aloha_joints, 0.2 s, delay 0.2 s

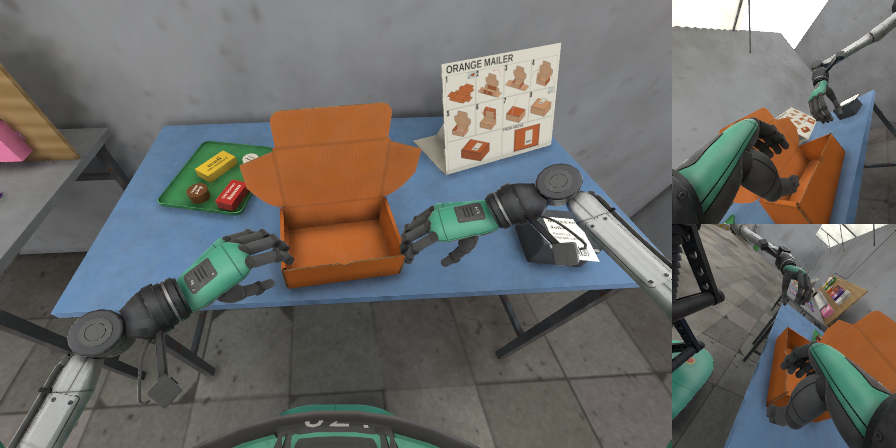R joints 15 50 -18 110 95 -77 -62, 379 -175 133, 0 21 -98, 3 98 20, 57, tips 15 11 124, 21 83 125, 4 83 125, -13 84 122, -27 86 109. L joints -34 21 5 137 88 -42 -67, 331 93 173, 45 -54 -71, -45 55 -70, 41, tips 15 -19 124, 21 -75 125, 4 -75 125, -13 -75 122, -27 -77 109. Torso joints 326. Base. Head 0 48. Camera 98 -6 577, 63 0 -77, 0 -100 0
[-0.587, 0.371, 0.090, 2.386, 1.530, -0.738, -1.169, 0.43, 0.015, -0.019, 0.124, 0.021, -0.075, 0.125, 0.004, -0.075, 0.125, -0.013, -0.075, 0.122, -0.027, -0.077, 0.109, 0.255, 0.877, -0.315, 1.916, 1.659, -1.336, -1.090, 0.59, 0.015, 0.011, 0.124, 0.021, 0.083, 0.125, 0.004, 0.083, 0.125, -0.013, 0.084, 0.122, -0.027, 0.086, 0.109, 0.326, 0.000, 0.000, 0.000, -0.001, 0.835]

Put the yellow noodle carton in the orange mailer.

[-0.581, 0.373, 0.089, 2.381, 1.531, -0.740, -1.166, 0.43, 0.015, -0.019, 0.124, 0.021, -0.075, 0.125, 0.004, -0.075, 0.125, -0.013, -0.075, 0.122, -0.027, -0.078, 0.109, 0.260, 0.873, -0.320, 1.911, 1.657, -1.339, -1.090, 0.60, 0.015, 0.011, 0.124, 0.021, 0.082, 0.125, 0.004, 0.083, 0.125, -0.013, 0.085, 0.122, -0.027, 0.086, 0.109, 0.326, 0.033, 0.090, -0.201, -0.001, 0.834]
